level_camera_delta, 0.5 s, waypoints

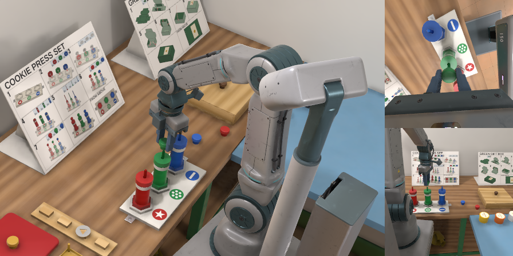R 84 1182 1294, -1 100 0, 65 1 -76, 30. Base. Camera 1367, 9 65 75, 99 -13 0

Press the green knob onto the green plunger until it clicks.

R501516501499500501487 B500500500
